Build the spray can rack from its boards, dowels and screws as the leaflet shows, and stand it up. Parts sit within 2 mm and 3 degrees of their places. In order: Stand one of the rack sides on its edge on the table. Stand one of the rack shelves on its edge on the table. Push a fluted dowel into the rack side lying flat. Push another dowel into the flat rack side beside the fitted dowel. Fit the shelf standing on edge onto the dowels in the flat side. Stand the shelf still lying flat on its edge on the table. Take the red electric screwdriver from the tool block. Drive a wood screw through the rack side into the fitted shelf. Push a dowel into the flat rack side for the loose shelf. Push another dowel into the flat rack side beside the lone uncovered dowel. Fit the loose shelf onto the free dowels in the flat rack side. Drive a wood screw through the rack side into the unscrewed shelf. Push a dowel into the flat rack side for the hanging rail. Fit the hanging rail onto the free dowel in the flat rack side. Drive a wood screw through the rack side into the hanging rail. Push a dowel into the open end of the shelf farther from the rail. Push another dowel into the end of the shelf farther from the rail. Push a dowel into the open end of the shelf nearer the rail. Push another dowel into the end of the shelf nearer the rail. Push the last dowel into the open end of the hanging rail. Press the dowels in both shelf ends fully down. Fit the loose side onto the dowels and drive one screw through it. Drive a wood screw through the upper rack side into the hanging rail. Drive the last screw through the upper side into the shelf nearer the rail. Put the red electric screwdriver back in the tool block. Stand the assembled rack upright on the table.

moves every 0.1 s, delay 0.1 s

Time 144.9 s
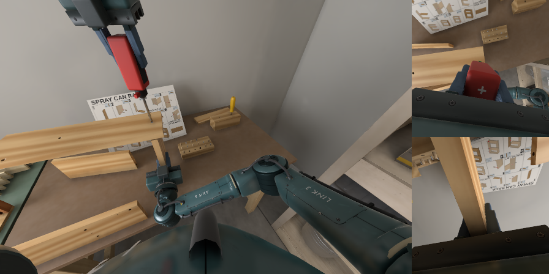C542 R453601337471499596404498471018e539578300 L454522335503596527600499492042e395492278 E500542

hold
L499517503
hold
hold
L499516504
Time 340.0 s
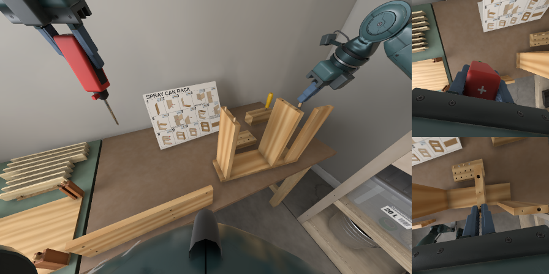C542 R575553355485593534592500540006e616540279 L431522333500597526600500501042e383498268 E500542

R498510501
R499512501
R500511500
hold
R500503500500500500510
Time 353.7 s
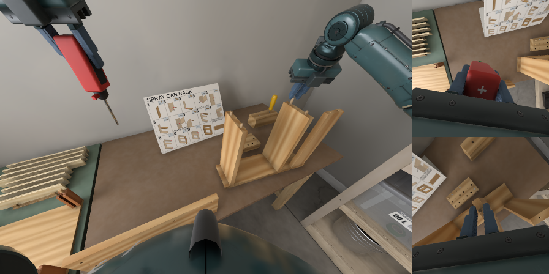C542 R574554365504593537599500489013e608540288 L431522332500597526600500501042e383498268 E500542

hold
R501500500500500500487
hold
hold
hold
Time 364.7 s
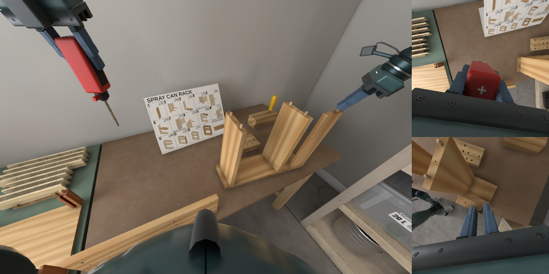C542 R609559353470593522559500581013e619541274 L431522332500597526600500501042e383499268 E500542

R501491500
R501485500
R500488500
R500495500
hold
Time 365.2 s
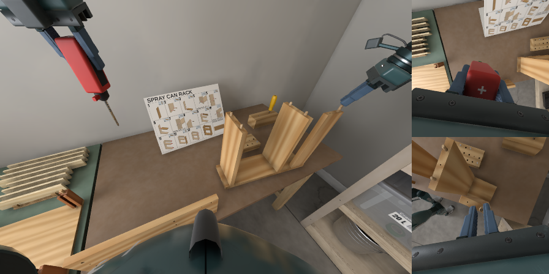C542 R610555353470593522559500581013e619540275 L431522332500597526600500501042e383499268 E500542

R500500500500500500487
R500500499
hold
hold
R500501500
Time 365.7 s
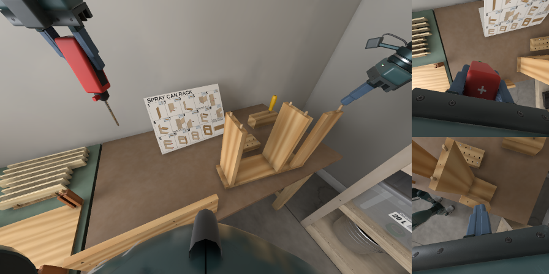C542 R610555353470593522559500581000e619540275 L431522332500597526600500501042e383499268 E500542

R500507500
R500513500
R501516500
R501520500
R500524500
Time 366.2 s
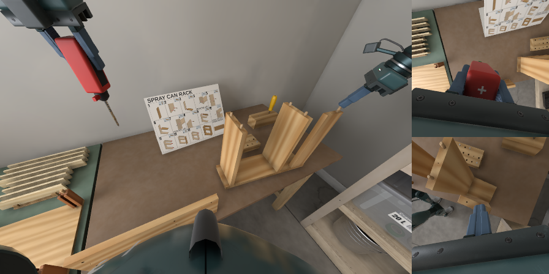C542 R610557354469592524559499581000e620541274 L431522333500597526600500501042e383499269 E500542

R500526501
R500525501
hold
hold
hold
R499523502
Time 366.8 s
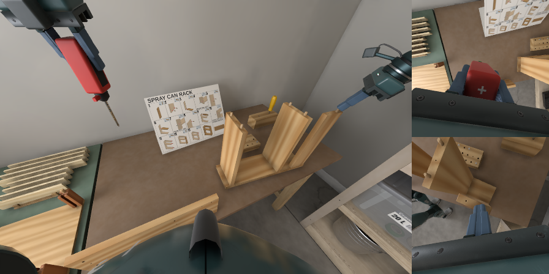C542 R610559354469592525559498581000e621543273 L431522333500597526600500501042e383499269 E500542

R499524503
R498526503
R498526503
R498526503
hold
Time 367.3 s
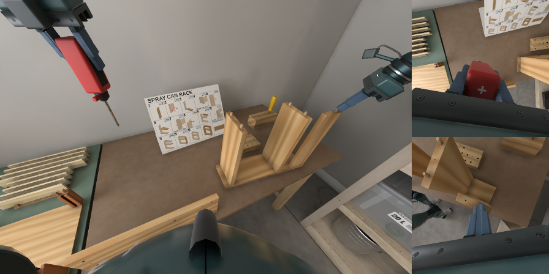C541 R610560354469591526559497580000e621543273 L431522333500596526600500501042e383499269 E500542

hold
R498519503
R498512503
R498500504
R496489503497501499500
R482485501499508500500e500494501
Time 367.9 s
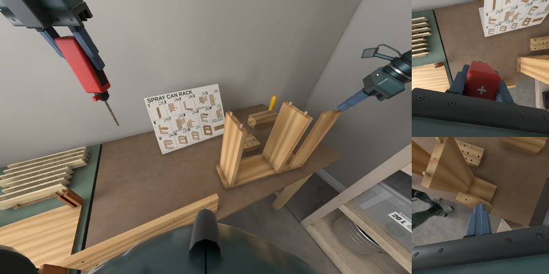C542 R610559353470593523559500581000e619542274 L431522332500597526600500501042e383499268 E500542

R467488495500515500500e505498493
R456494492500520500500e506502489
R455498492500522500500e504502493
R458500493500520501500
R464501494500517501500
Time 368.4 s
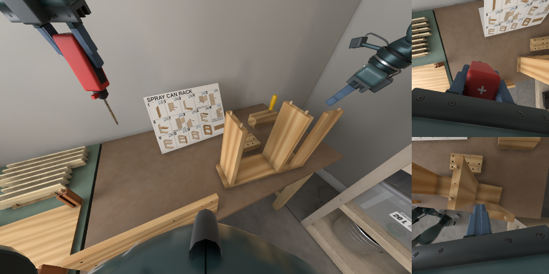C542 R593554351477593530578499562000e621541271 L431521332500597526600500501042e383498268 E500542

R470500495499514501500
R477500497499511500500
R485500498500508500500
R491500498500505500500
R496500499
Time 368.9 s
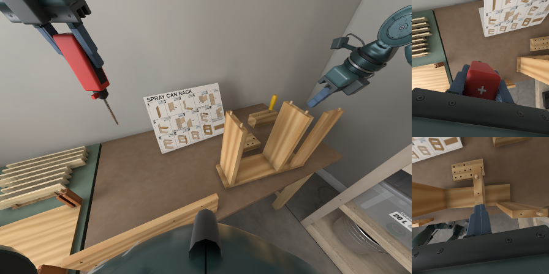C542 R579554348485593534591499542000e620541273 L431521332500597526600500501042e383498268 E500542

hold
hold
hold
R501508499
R502515498
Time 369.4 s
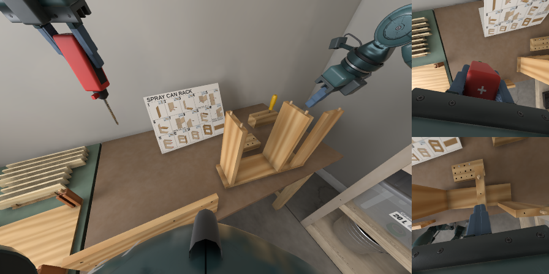C542 R578554348485593534591500540000e620541274 L431521332500597526600500501042e383498268 E500542

R502518498
R501517500
R501521500
R501527500
R501528500
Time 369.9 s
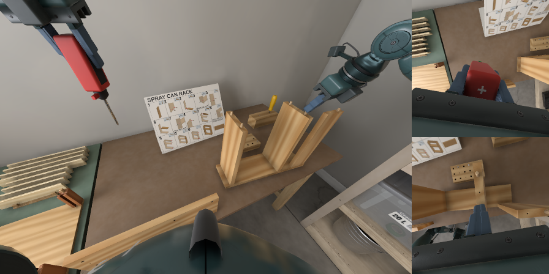C542 R579558349485591537591499540000e622543271 L431521333500596526600500501042e384498269 E500542

hold
hold
hold
R500520502
R500513502
R500503502
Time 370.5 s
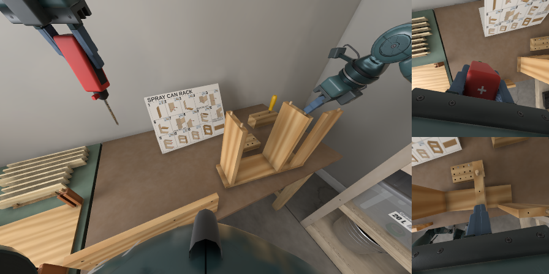C541 R579559348485591538592499540000e622543270 L431521333500597526600500501042e383499269 E500542

R499492504
R496486513
R493486522
R492493528
R492498529e484494522
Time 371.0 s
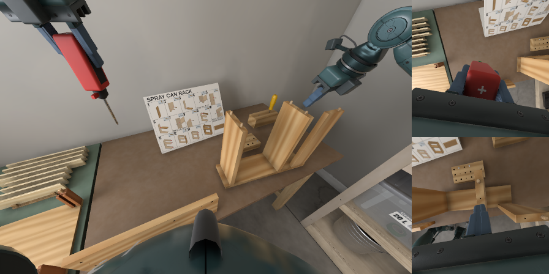C542 R577555352485593534591500541000e618542277 L431521332500597526600500501042e383498268 E500542

R493501525
R494500520
R496501513
R498500508
R499500504
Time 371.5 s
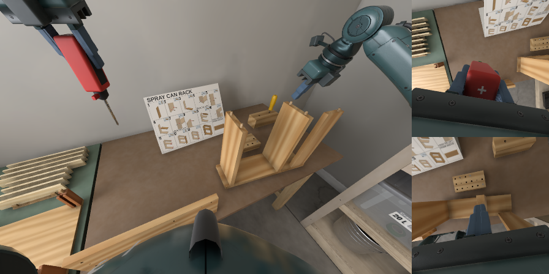C542 R574555364485593534591500541000e610540286 L431522332500597526600500501042e383498268 E500542

hold
hold
hold
R500507499
R500515498
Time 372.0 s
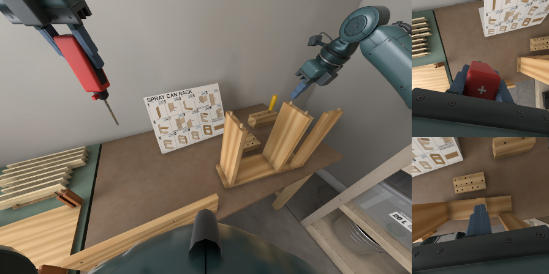C542 R573555365485593534591500541000e610540287 L431522332500597526600500501042e383498268 E500542

R500518498
R501517499
R501521499
R501526500498500500500
R501528500
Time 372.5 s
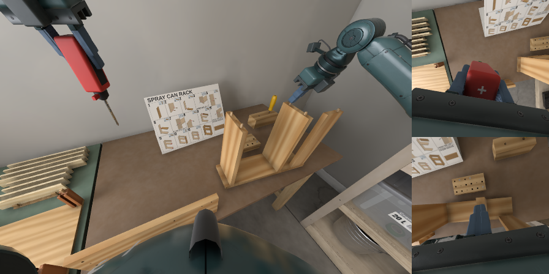C542 R574559365484591538591499540000e612543285 L431522333500597526600500501042e383499269 E500542

hold
hold
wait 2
R501520501
R500512501
R500500501
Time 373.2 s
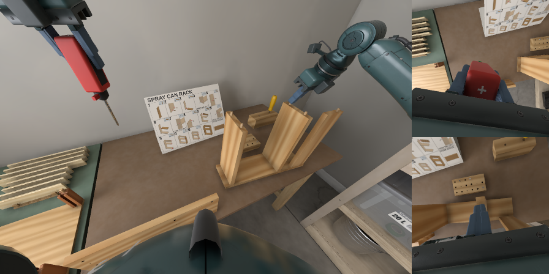C541 R574559365484591538591499540000e613544285 L431522333500597526600500501042e383499269 E500542

R497488501
R481484496
R463488489
R451496486500497500500e490498510
R448499485500493500500e488497512
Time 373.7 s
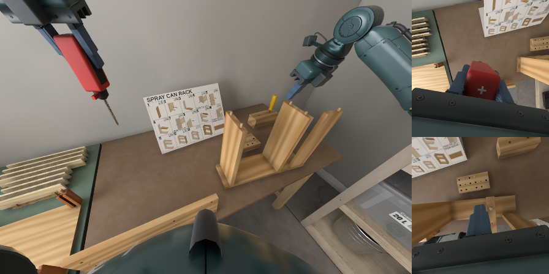C542 R566554362485593534591500540000e609541288 L431521332500597526600500501042e383498268 E500542

R446501485500487500500
R445501484500483500500
R446500484499481500500
R448501484499481500500
R453501485500482501500
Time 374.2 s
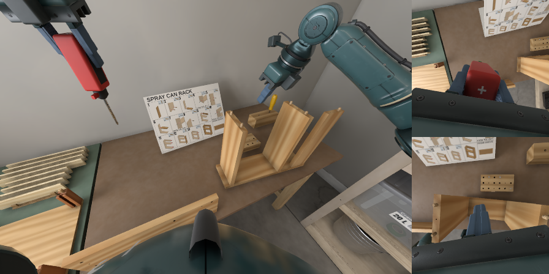C542 R538554354478593530580500560000e600541295 L431521332500597526600500501042e383498268 E500542

R459501487500485501500
R467500490500488500500
R474500492500490500500
R482500495500493500500
R490500497500496501500
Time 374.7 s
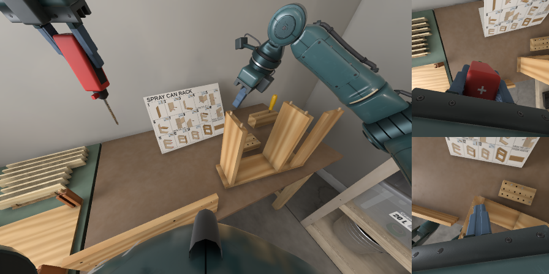C542 R519554348471593523562500579000e590541301 L431521332500597526600500501042e383498268 E500542

R496500499
hold
hold
hold
R501507498e504500498
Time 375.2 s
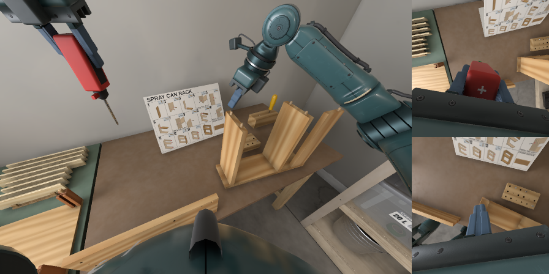C542 R516554347470593522559500581000e589541302 L431521332500597526600500501042e383498268 E500542

R502514496
R502517497
R501517499
R500519499
R500525500
